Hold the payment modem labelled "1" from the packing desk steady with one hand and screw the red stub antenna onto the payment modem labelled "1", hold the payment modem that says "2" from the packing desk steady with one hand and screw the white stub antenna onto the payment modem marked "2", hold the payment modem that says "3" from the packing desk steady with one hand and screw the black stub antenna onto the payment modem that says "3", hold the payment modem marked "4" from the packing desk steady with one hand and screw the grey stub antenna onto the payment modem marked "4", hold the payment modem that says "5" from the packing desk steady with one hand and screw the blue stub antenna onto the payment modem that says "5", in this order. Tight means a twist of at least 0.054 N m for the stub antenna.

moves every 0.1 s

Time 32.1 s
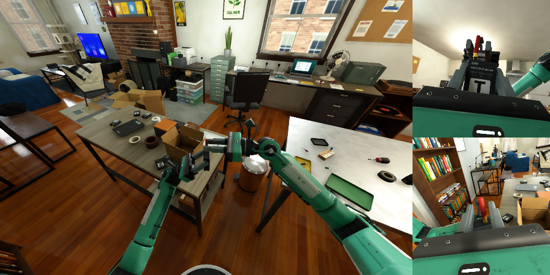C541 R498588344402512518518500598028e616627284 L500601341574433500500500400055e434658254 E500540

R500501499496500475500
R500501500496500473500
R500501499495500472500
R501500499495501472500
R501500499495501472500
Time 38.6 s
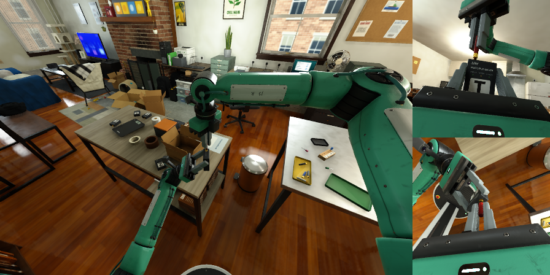C541 R499590344501600498573500568009e590532324 L500601341574432501500499400055e435658253 E500540

R500499499502561499500
R500499499501561499500e497486496
R500499499501560500500
R500499499502560499500
R500499499502561499500
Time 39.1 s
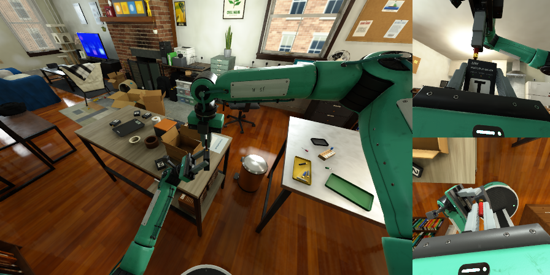C541 R499590344501600499597499474009e589525322 L500601341574433501500499400055e435658253 E500540

R500499499501560499500e494483495
R500499500501560499500
R500499499501560499500
R500499499501558499500
R501499499501546498500
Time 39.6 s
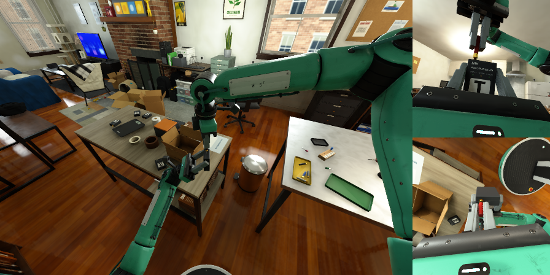C541 R499590344501600499520499402009e586516319 L500601340574433500500499400055e435658253 E500540

R500499499501533499500e491485494
R500500498500526499500e476457479
R500499497500524499500e456431461
R500497497501522499500e450437459
R500497498501513499500e468468476
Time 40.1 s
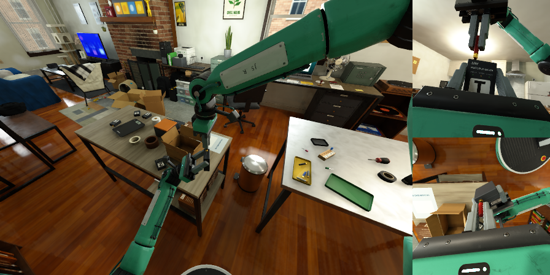C541 R499590344501600499469500405009e572492305 L500601340574433500500500400055e435658253 E500540

R501499500
hold
hold
R501499498500500500507
R500498497
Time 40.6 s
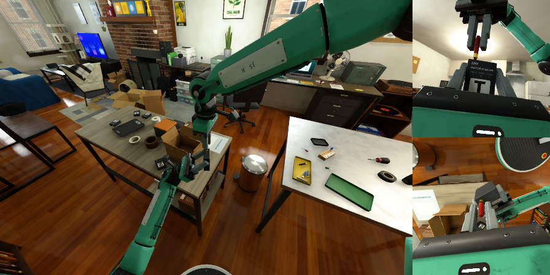C541 R499590344501600499465500406016e569489303 L500601340574433500500500400055e435658253 E500540

hold
hold
R500500499500492500500
R500500499499470500500
R500499499499450500500
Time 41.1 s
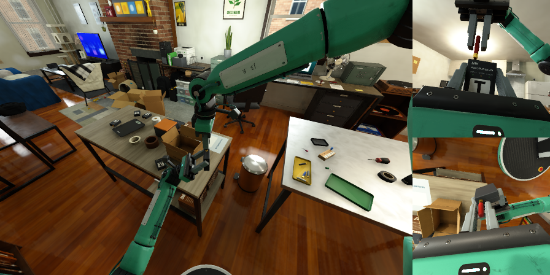C541 R499590344502600499494499400016e571491305 L500601341574433500500500400055e435658253 E500540

R501499499499441501500
R501499499499440501500
R500500499499440501500
R500500499499440501500e512522513
R500499499499440501500
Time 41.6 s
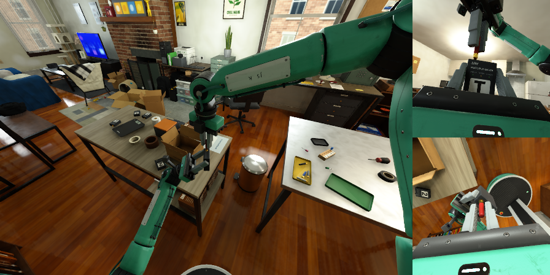C541 R499590344501600499587498451016e581503312 L500601340574433500500500400055e435658253 E500540

R500499499499440501500
R500500499499440501500
R500500499499439501500e507520511
R500499499499439501500
R499499498499440501500
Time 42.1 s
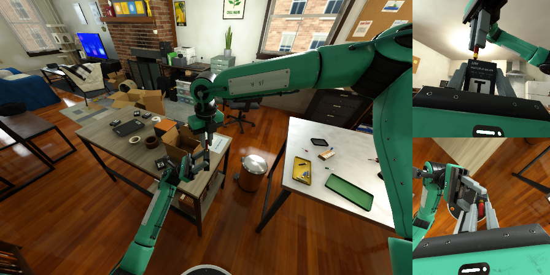C541 R499590344501600498582500557016e586514318 L500601340574433500500500400055e435658253 E500540

R500500498499440501500
R500499499499440501500e504518507
R500499499499440501500
R500499498499440501500
R500499499499440501500e502516506
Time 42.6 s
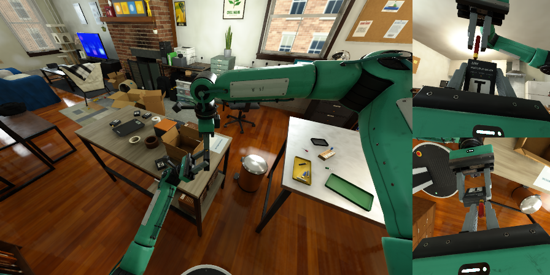C541 R499590344501600498485502599016e588524322 L500601340574433500500500400055e435658253 E500540

R500500499499440501500
R500500499499439500500
R500499499499439500500e501513504
R500499499499440501500
R500499498499440501500
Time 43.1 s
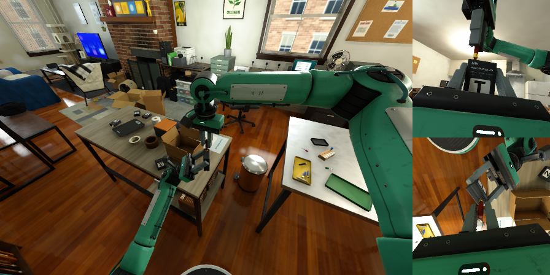C541 R499590344501600499404502529016e589531324 L500601340574433500500500400055e435658253 E500540

R500500499499439500500
R500499499499440500500e499510503
R499499499499440500500
R500499498499440500500
R500500499498439500500
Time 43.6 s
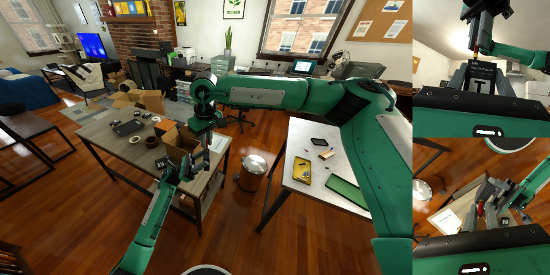C541 R499590344502600499432501427016e590538326 L500601340574433500500500400055e435658253 E500540

R500499499499447500500e500509502
R500499499499469500500
R500499499500490500500
hold
hold
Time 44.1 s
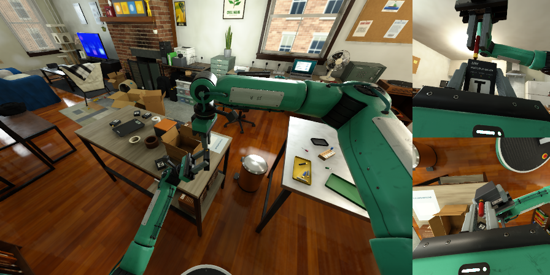C541 R499590344502600499465500406016e589540326 L500601340574433500500500400055e435658253 E500540

R500499499500500500497
hold
R500499498500500500497
hold
R500499499500500500497
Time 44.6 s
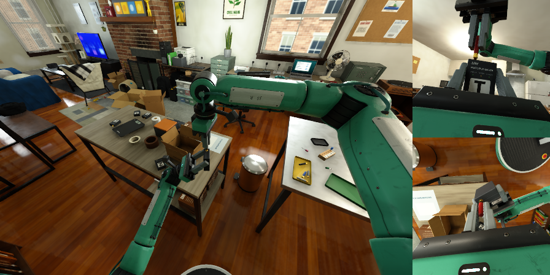C541 R499590344502600499465500406010e589540326 L500601340574433500500500400055e435658253 E500540

hold
R500499499500508500500
R500499499501530500500
R500499499502550500500e500491498
R500499498502559499500
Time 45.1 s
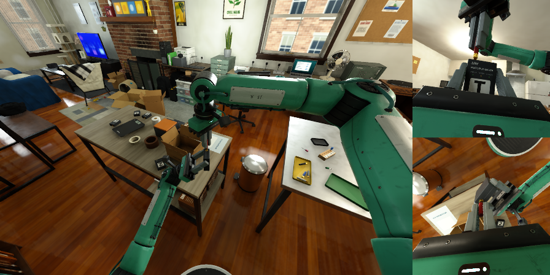C541 R499590344502600499423501436009e589538326 L500601340574433500500500400055e435658253 E500540

R500499498501561499500
R500499499501560500500e499488497
R500499499502560500500
R500499498502560499500
R500499498501561499500
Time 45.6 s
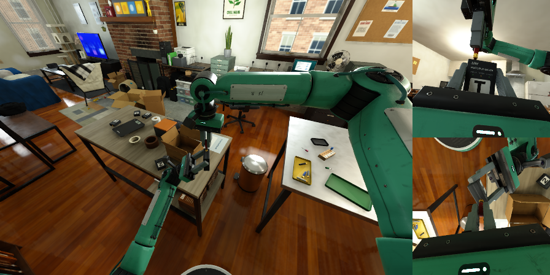C541 R499590344501600499409502541009e589532324 L500601340574432500500500400055e435658253 E500540

R500499499501561499500e497487497
R500499499502560499500
R500499498502560499500
R500499498501560499500e496487496
R500499499501561499500
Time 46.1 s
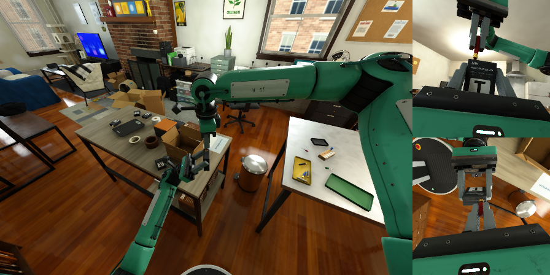C541 R499590344501600499497501600009e589525322 L500601340574432500500499400055e435658253 E500540

R499499499501561499500e494484495
R499499499501560499500
R500499498501560499500
R500499498501560499500e492482493
R500499499501560499500
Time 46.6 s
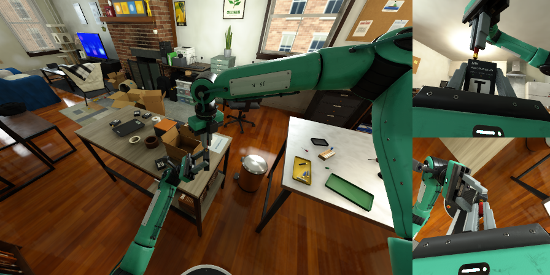C541 R499590344501600499589500546009e587516318 L500601340574433501500499400055e435658253 E500540

R499499499501560499500
R500499499501561499500e489481492
R500499499501560499500
R500498499501560499500
R500499499501560499500e486479489
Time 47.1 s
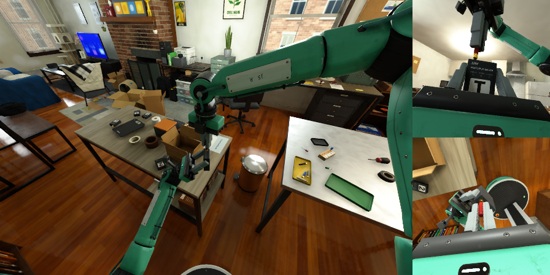C541 R499590344501600499586499450009e582505313 L500601341574433501500499400055e435658253 E500540

R500499499501561499500
R500499499501561499500
R500499499501560499500
R501498499501560499500
R501498499501553499500e477479484
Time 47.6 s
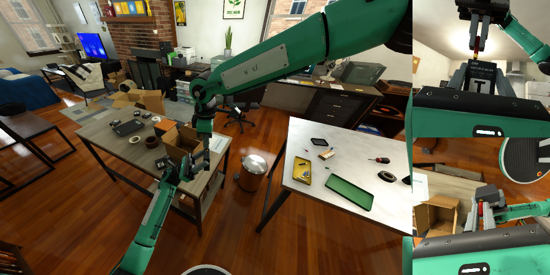C541 R499590344501600499482500402009e573493306 L500601340574433500500499400055e435658253 E500540

R501498499500531499500
hold
R501499499
hold
R501499498500500499507
